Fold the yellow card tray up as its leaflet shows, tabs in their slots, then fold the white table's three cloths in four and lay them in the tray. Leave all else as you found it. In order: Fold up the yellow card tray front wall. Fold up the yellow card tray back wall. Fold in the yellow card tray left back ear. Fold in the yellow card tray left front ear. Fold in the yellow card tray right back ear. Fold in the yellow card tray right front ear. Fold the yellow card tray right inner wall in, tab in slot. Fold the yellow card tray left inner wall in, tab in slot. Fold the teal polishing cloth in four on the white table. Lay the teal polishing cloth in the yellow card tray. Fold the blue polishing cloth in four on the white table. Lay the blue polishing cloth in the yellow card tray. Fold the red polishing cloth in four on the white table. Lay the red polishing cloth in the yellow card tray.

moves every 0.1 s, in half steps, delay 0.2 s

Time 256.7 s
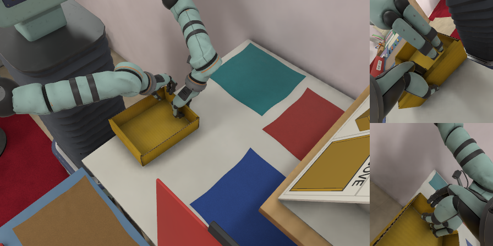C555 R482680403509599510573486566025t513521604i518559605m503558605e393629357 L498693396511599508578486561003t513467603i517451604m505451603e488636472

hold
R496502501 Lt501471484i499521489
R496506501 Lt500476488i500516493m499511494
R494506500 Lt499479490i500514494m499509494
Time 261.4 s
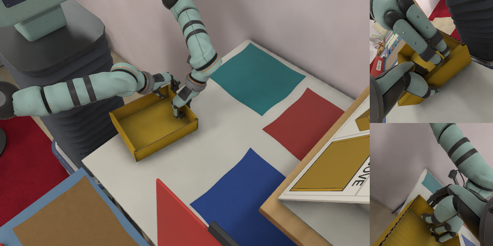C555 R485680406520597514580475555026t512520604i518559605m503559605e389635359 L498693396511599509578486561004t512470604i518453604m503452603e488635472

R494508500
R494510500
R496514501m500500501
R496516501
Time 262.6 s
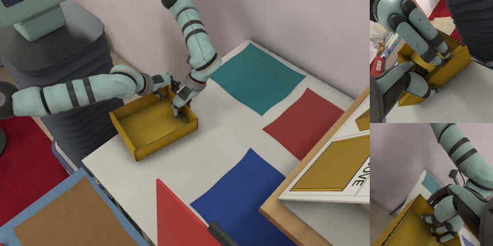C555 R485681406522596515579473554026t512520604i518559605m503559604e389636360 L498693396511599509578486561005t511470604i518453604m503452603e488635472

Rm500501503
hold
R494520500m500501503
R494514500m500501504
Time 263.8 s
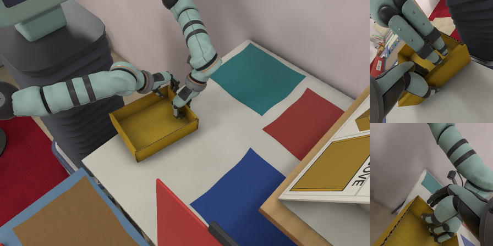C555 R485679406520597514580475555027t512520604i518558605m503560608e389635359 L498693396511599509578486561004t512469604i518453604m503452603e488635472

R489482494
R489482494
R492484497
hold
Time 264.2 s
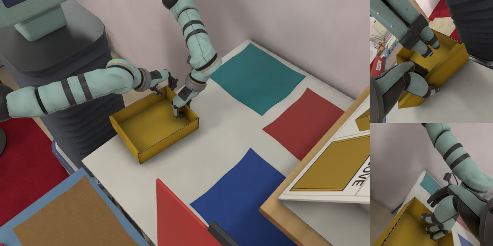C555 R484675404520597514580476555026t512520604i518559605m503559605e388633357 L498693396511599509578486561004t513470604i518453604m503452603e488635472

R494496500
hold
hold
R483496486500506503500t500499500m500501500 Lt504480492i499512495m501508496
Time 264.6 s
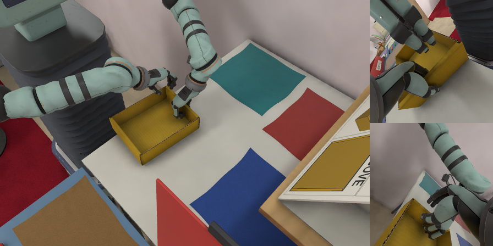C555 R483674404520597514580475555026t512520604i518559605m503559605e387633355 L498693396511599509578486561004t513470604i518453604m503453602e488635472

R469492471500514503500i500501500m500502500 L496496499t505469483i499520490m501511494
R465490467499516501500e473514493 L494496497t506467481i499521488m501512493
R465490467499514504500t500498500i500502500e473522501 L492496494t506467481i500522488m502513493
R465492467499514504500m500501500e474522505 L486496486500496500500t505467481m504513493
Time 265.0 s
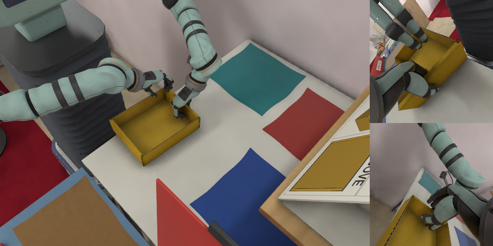C555 R479673400520597513584477549028t512519604i518559605m503560605e384633353 L498693396511599509578486561003t513469604i517453604m502453602e488635472

R466492468499514501500i500502500m500501500e474520505 L481496477500494500500
R465492467500514503500i500501500m500501500e477512500 L476496473500494500500
R465492467499514504500t500498500i500501500m500502500e479512498 L475498471499494499500
R467490466497514503500i500501500e480516505 L478498471499494499500
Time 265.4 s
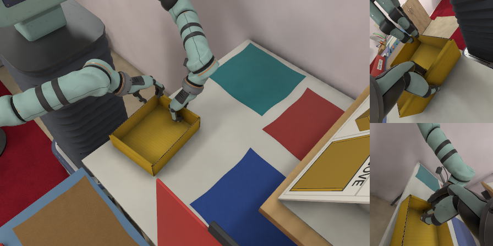C555 R472671392519598510589479540031t512518604i518561605m503561605e375638352 L495693392510599509576486563002t515469604i516452604m501455602e487635469

R468490467500514503500i500502500e480516508 L476498473500494500500t502466480
R468492467499516504500i500501500m500501500 L476496473500492500500
R465492467497516503500t501498500i500501500m500501500 L475496471499492499500
R465490467499514501500i500501500m500501500e482506498 L476496473499494499500
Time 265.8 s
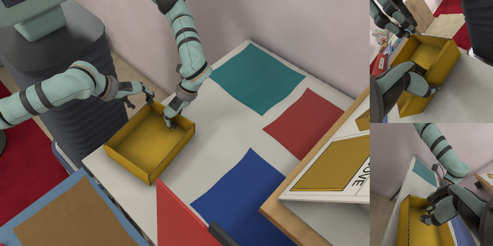C555 R466669384517598507594482530034t512516604i518563605m503563605e367642352 L491693385510599509573487567002t515469604i516452604m501455602e485636465

R468490467500514503500i500502500m500502500e484510507 L475498471500494500500
R468492467499514504500t500499500e486506503 L476498473500494500500
R467492466499514504500t500498500 L476496473499494499500t501466481
R467492466499514504500i500501500m500501500 L480496480
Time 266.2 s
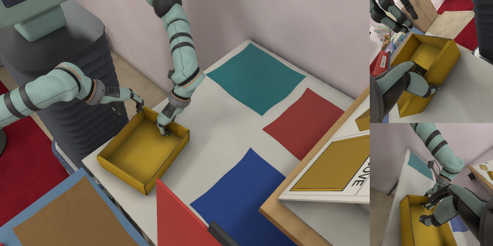C555 R459667377516599505597484519037t513515604i518564605m503564605e359644352 L486693379509599510570487570002t514469604i516452604m501455602e483636460

R469490468499514501500e487500498 L485496487
R480494483499508501500e499504504 L492498494
hold
R497498500
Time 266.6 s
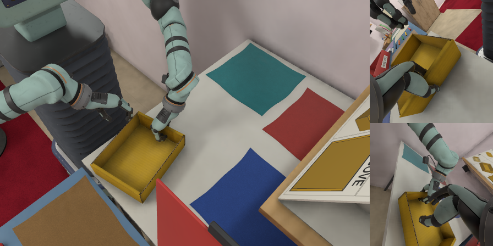C555 R453666370514599502599486509040t513513604i518565605m503566605e353644351 L483693374509599510568487572002t514469604i516452604m501455602e481636456

Lt500467480m503512492
hold
hold
L494496503m500510494
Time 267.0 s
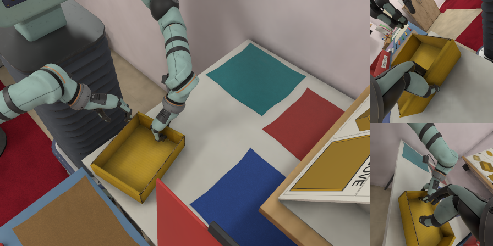C555 R452666370513599502599487509040t513513604i518565605m503566605e352644351 L483693374509599509568487572002t514469604i516452604m503455602e481636456

hold
hold
Lt501467481m503513492
hold
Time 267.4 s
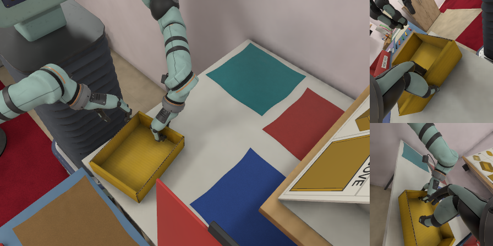C555 R452666370513599502599487509040t513513604i518565605m503566605e352644351 L483693374509599509568487572002t512469604i516452604m501454602e481636456

hold
L496494501t499482492i501512495m500507496
Lt500499500i500499500m499502499
Lt500501500m499500500
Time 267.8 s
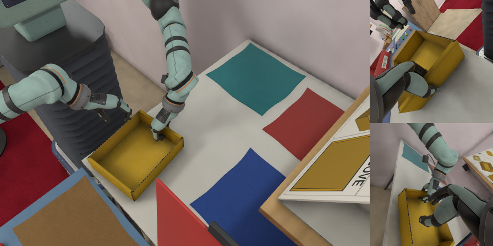C555 R452666370513599502599487509040t513513604i518565605m503566605e352644351 L483693374509599509568487572003t512469604i516453604m504454602e481636456

L497496503t500501500i499498500m499499500
Lt500501499i499498500m499498500
Lt500501499i499497500m499497500
Lt500510500i500491501m499489501
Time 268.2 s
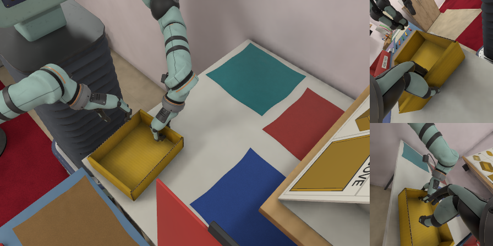C555 R452666370513599502599487509040t513513604i518565605m503566605e352644351 L483693375509599509568487572008t512472604i516450604m502452603e481636456

Lt500512500i501490501m501487502
Lt500508501m501491502
Li501497500m502497501
L496496501i501499500
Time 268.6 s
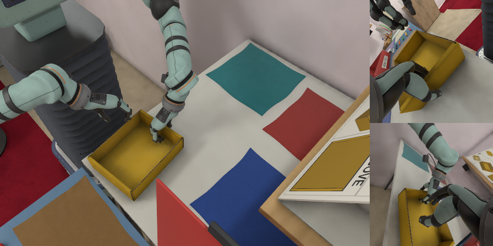C555 R452666370513599502599487509040t513513604i518565605m503566605e352644351 L483693375509599509568487572027t512481604i516441605m502441604e481636456

L496488501499498501500m501500500
L497480503497498503500
L500476503497498503500
L499476501496498504500
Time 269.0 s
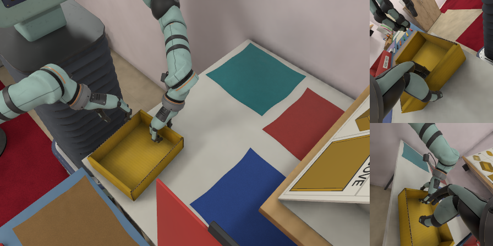C555 R452666370513599502599487509040t513513604i518565605m503566605e352644351 L482691375508599509568488572030t512482605i517440605m503440605e481636456

L497476503496498504500
L497476503496498504500t501501500i500499500m500499501
L499476504496496504500
L499474504496492504500t500502500i500498500m500498500
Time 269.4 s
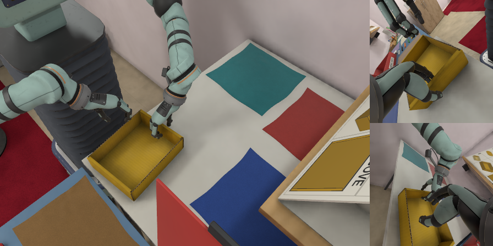C555 R452666370513599502599487509040t513513604i518565605m503566605e352644351 L483686375505600506567492574030t512482605i517439605m503440605e483635459

L500472503496490504500
L500472503496490504500i500498500m500498500
L499472504496488504500t500501500
L504474507494488503500t500502500i500498500m500498500
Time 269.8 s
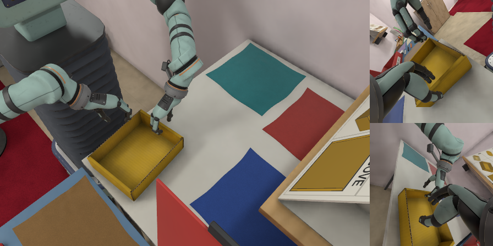C555 R452666370513599502599487509040t513513604i518565605m503566605e352644351 L483681375502600502563497578033t513484605i517438605m503438605e485635462

L518484519496482501500t500503500i500497500m500497500
L534494529500476500500t500502500i500498500m500498500
L541496533500474500500t500504500i500496500m500496500
L542496535500474500500t500502500i500499500m500498500
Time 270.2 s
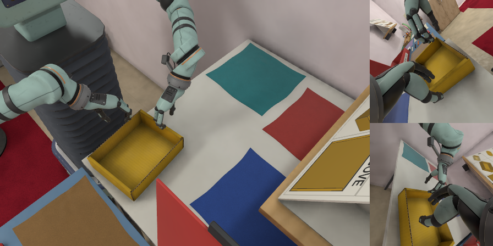C555 R452666370513599502599487509040t513513604i518565605m503566605e352644351 L487677378500600499552500585038t512486605i517435605m503435605e487635467

L542498535500474500500t500505500i500495500m500495500
L541498533500472500500t500502500i500498500m500498500
L541498533500472500500t500506500i500494500m500495500
L542496535500474500500t500503500i500498500m500498500
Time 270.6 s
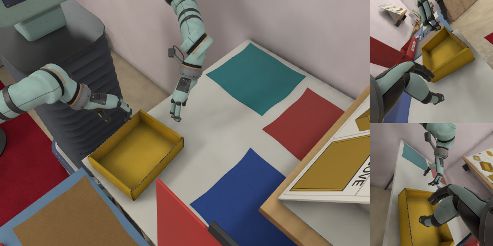C555 R452666370513599502599487509040t513513604i518565605m503566605e352644351 L497677385500600499534501594046t512490605i518431605m503431605e489635477

L542496535500474500500t501506500i500494500m500494500
L541496533499472499500t501503500i500498500m500497500
L541496533499472499500t500506500i500494500m500494500
L539498534500474500500t500504500i500497500m500497500
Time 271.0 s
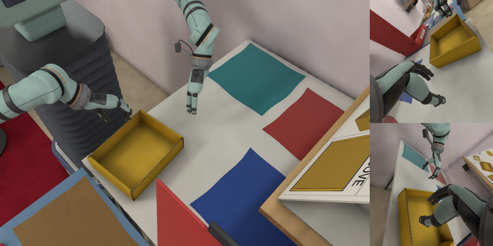C555 R452666370513599502599487509040t513513604i518565605m503566605e352644351 L507676393500600499514501599055t513495605i518426606m503426605e491635485

L541498533500474500500t500506500i500495500m500495500
L541498533500474500500
L539502534500474500500t500504500i500496500m500495500
L539508534501476499500t500503500i500496500
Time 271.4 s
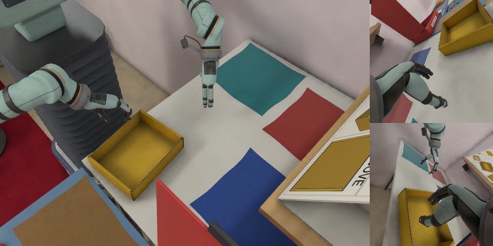C555 R452666370513599502599487509040t513513604i518565605m503566605e352644351 L517676400500600498493502600066t513501605i518421606m503421605e491634492

L539510534500476497500t500503500i500496500m500496500
L539510532499476499500t500503500i500497500m500496500
L538512533500476500500t500503500i500498500
L539512534501476499500t500503499i500497499m500496500
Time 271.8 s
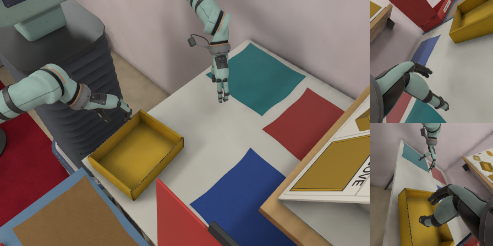C555 R452666370513599502599487509040t513513604i518565605m503566605e352644351 L526679408500600498474502597076t513505605i518416606m503417606e491633498

L539510534501476499500t500503499
L538510533500478500500t500503499i500498499
L538510533500478500500t500503500i500496499m501498500
L536510532501478499500
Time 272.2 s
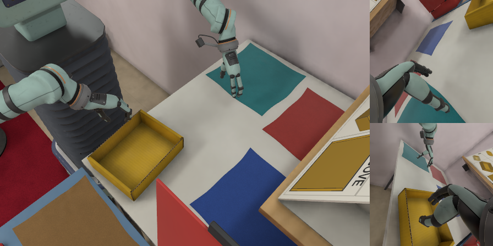C555 R452666370513599502599487509040t513513604i518565605m503566605e352644351 L536682415500600498457502590080t512508604i518415606m503412606e490634501

L524514522501484499500
L510518513500490497500
L503518509500492497500
L503518509500494500500
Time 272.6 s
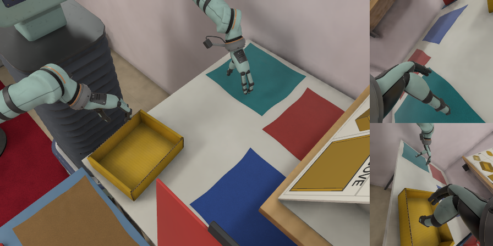C555 R452666370513599502599487509040t513513604i518565605m503566605e352644351 L543685421500600499445501584080t512510603i518412605m504411606e490634503

L506518509500494500500
L504516507501494499500
L500510506
hold
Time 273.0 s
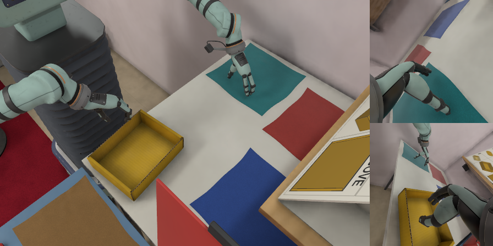C555 R452666370513599502599487509040t513513604i518565605m503566605e352644351 L545690423501600499441502581080t512510603i518412605m504411606e488636502

hold
L494496500
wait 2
L494502500
L494508500
L496510501
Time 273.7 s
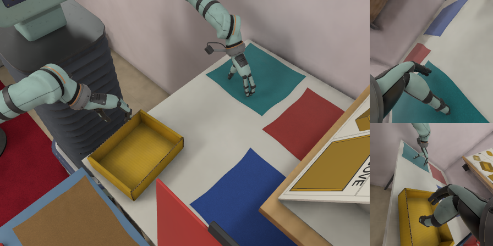C555 R452666370513599502599487509040t513513604i518565605m503566605e352644351 L545691423501600499440501580080t512510603i518412605m504411606e488636502

L497508500499500499500
L497506500
L496504501
L494502500
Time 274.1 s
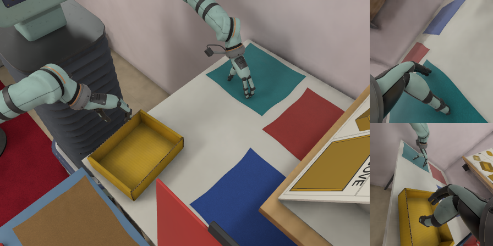C555 R452666370513599502599487509040t513513604i518565605m503566605e352644351 L546694423501600499440502580080t512510603i518412605m504411606e487637501

L494502500
hold
hold
L494498500
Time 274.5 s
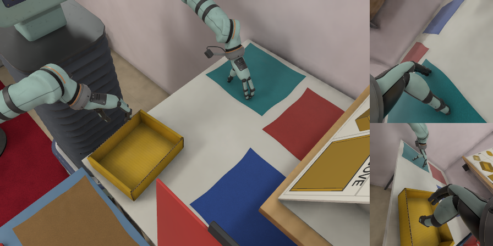C555 R452666370513599502599487509040t513513604i518565605m503566605e352644351 L546695423501600498440502580080t512510603i518412605m504411606e487638501

L494500500
L493500498
L492500497t501500500
L490500496
L489500494m499499500
L485500487
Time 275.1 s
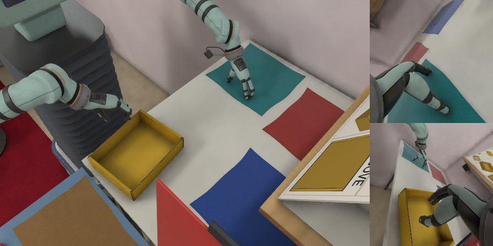C555 R452666370513599502599487509040t513513604i518565605m503566605e352644351 L545695423502600498440502580080t512511603i518412605m504411605e487638501

L478500480m500499499
L473498478
L473498478t502500500
L475498477
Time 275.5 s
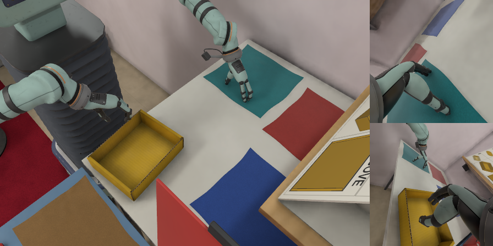C555 R452666370513599502599487509040t513513604i518565605m503566605e352644351 L543695420502600498440502580080t512511603i518412605m503410605e486639499

L475498477m500500501
L475498477
L476498478t501498501
L485498487m500501500
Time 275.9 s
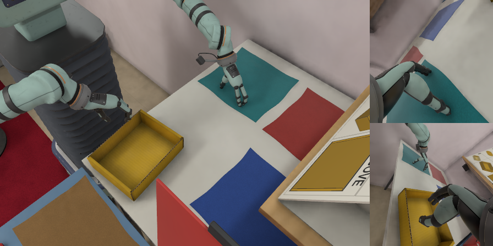C555 R452666370513599502599487509040t513513604i518565605m503566605e352644351 L538695415501600499440502580080t513511603i518412605m503410605e485641497

Lt501498500
hold
hold
Lt500499500
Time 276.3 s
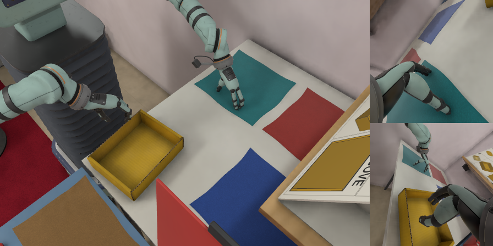C555 R452666370513599502599487509040t513513604i518565605m503566605e352644351 L535695412501600498440502580080t513511603i518412605m503410605e484642496

Lm501501500
Lt500498500
hold
Lt500497500
hold
Lt499497501
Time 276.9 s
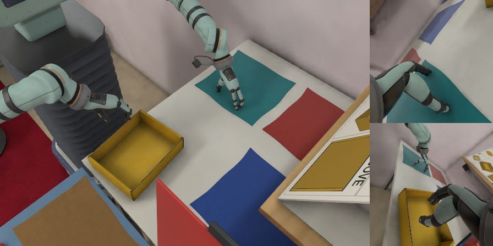C555 R452666370513599502599487509040t513513604i518565605m503566605e352644351 L535695412501600498440502580080t514508603i518412605m504411605e484642496

Lt499498500
Lt499499500
Lm499500500
hold
hold
Lt500499500
hold
hold
hold
Lm500499501
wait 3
Lt500503501
Lt500504501m501501500
Lt500503500
Lt500501499m500501499
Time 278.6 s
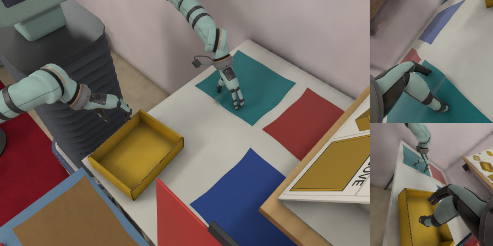C555 R452666370513599502599487509040t513513604i518565605m503566605e352644351 L535695412502600498440502580080t513508603i518412605m503410606e484642496

Lm500501499
hold
L493498498
L485498490
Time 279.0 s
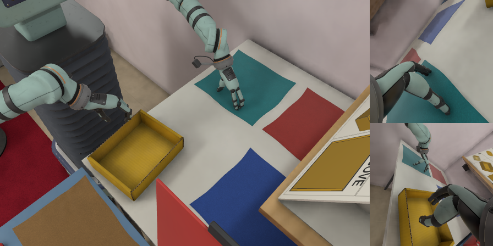C555 R452666370513599502599487509040t513513604i518565605m503566605e352644351 L536695412501600498440502580080t513510603i518412605m504410605e484642496

L475498480t500500501
L472498474
L472498474m500500501
L472498474
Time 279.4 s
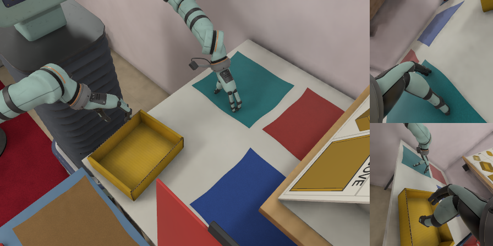C555 R452666370513599502599487509040t513513604i518565605m503566605e352644351 L532695409501600498440502580080t512511603i518412605m504411605e483643494

L473498476500502500500
L473500476t501499500
L471500476
L471500476
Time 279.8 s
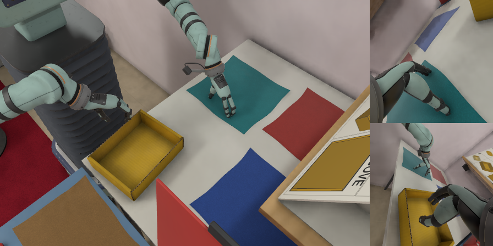C555 R452666370513599502599487509040t513513604i518565605m503566605e352644351 L527695403501600498441502581080t512511603i518412605m503410605e482644491

L472500474
L472500474t501499501
L472500474m500501500
L473500476500502500500
